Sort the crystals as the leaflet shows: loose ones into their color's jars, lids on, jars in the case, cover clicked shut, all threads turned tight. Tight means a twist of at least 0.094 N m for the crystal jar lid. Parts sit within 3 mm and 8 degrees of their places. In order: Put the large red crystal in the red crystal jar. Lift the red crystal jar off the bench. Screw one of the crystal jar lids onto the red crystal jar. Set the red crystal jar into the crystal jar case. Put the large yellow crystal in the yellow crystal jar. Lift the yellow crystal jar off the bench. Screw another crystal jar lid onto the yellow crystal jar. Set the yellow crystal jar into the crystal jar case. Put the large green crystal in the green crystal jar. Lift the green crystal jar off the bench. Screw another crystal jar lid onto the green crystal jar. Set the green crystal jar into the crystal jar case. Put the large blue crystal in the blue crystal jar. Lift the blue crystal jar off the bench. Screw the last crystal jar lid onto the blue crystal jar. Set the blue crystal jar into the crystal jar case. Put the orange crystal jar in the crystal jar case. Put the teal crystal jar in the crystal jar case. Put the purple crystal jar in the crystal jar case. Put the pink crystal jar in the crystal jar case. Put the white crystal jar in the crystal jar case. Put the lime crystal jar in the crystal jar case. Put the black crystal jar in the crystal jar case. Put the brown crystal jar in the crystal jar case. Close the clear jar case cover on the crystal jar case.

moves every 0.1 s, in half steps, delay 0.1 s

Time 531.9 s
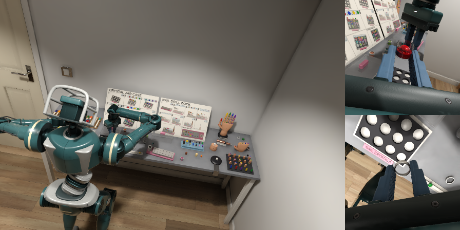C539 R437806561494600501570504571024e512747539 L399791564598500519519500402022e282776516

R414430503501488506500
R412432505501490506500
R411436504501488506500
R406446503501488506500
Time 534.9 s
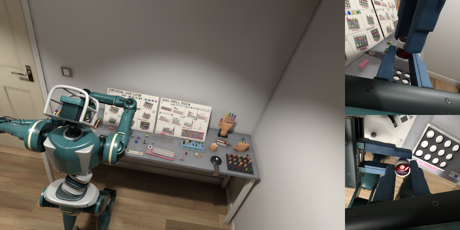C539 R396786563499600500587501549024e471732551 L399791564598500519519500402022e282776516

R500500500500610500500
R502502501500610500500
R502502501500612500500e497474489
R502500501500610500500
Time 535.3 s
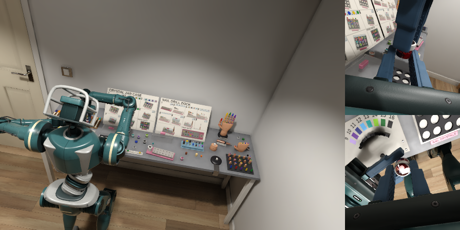C539 R396786563499600499595500468024e470727549 L399791564598500519519500402022e282776516

R500500500501610498500
R500500500501610498500
R500500500500610500500e492470486
R502500501502610501500
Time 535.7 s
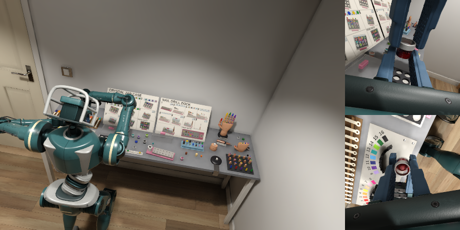C539 R396786563500600499540500408024e469722547 L399791564598500519519500402022e282776516

R502500501502610501500
R500500500500606500500
R500500500501584498500e488474485
R500500500501556498500
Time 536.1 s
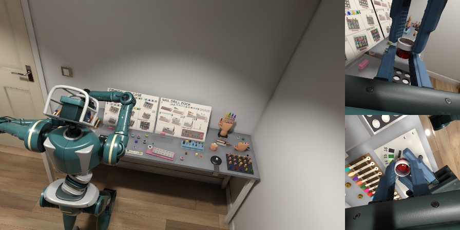C539 R396787563499600499460499408024e468716544 L399791564598500519519500402022e282776516

R502500501500528500500
R502500501
hold
hold
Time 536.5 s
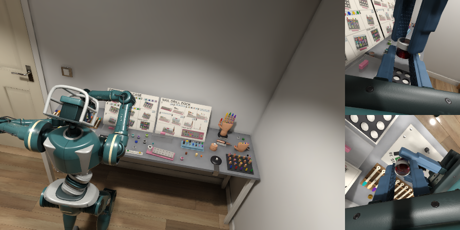C539 R396787563499600499438499422024e467713542 L399791564598500519519500402022e282776516

R500500500501500498510
R500500500501500498509
hold
hold
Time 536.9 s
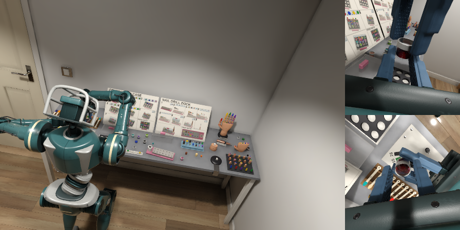C539 R396787563500600500438500422033e466713542 L399791564598500519519500402022e282776516

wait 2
R500500500500454500500
R500500500500408500500
R500500500500390500500e511528516
R500500500500390500500
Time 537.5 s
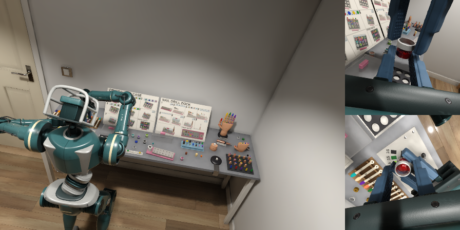C539 R396787563500600500467500406033e468716544 L399791564598500519519500402022e282776516

R500500500498390499500
R500500500498390499500e506526513
R500502500500390500500
R500502500500390500500
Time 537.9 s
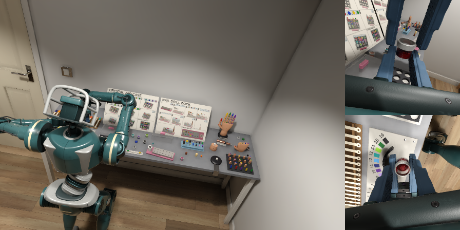C539 R396786563500600499548500412033e469722547 L399791564598500519519500402022e282776516

R500500500500390500500
R500500500500390500500
R501500498501392498500e500518507
R500500500501392498500
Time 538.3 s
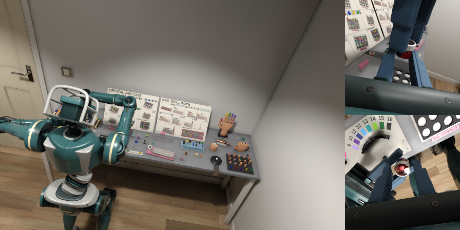C539 R396787563499600500597501477033e471729550 L399791564598500519519500402022e282776516

R500500500498390499500
R500502500498392499500
R500500500500412500500e501512503
R500500500500436500500 L500500500
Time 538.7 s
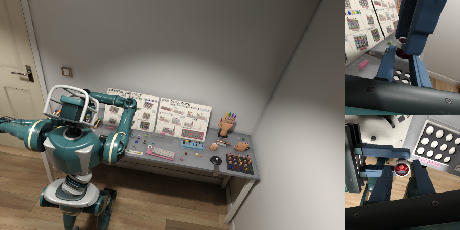C539 R396787563500600500584500555033e471733552 L399791564598500519519500402022e282776516

R500500500500466500500
hold
hold
R500500500500500500467
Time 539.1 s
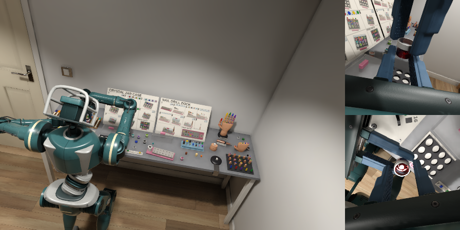C539 R396787563500600500563500577033e471734552 L399791564598500519519500402022e282776516

hold
hold
R500500500
hold
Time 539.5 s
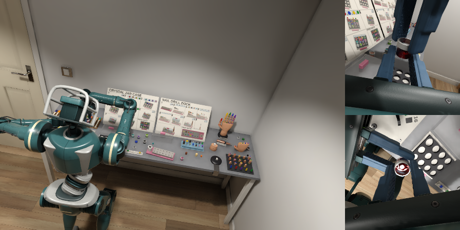C539 R396787563500600500563500577024e471734552 L399791564598500519519500402022e282776516

hold
R500500500500544500500
R500500500500586500500
R500500500500600500500
R500500500500602500500e498474492
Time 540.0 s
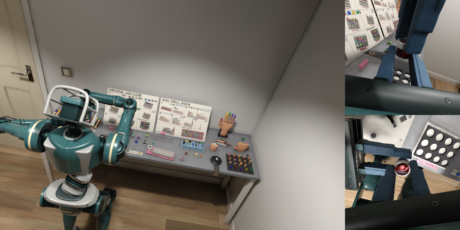C539 R396787563500600500589500546024e471733551 L399791564598500519519500402022e282776516

R500498500500602500500
R500498500502602501500
R502500501502602501500
R502500501500602500500
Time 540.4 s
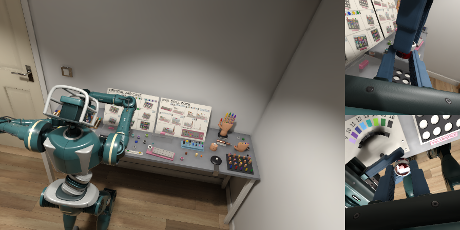C539 R396787563499600500596501471024e470728550 L399791564598500519519500402022e282776516

R502498501500602500500e493472489
R502498501501602498500
R500498500501602498500
R502500501502602501500
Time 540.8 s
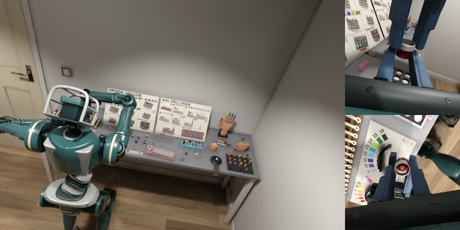C539 R396787563500600499548499412024e470723548 L399791564598500519519500402022e282776516

R502498501502602501500
R502498501501602498500e489468484
R500498500501602498500
R500498500501598498500
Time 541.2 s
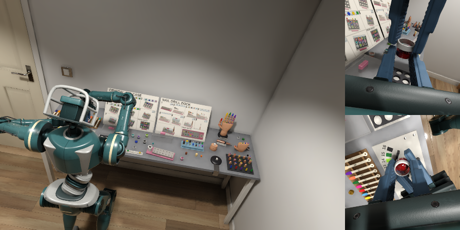C539 R396787563499600500473499404024e468718545 L399791564598500519519500402022e282776516

R502498501500574500500
R502498501500548500500
R502498501501526498500
hold
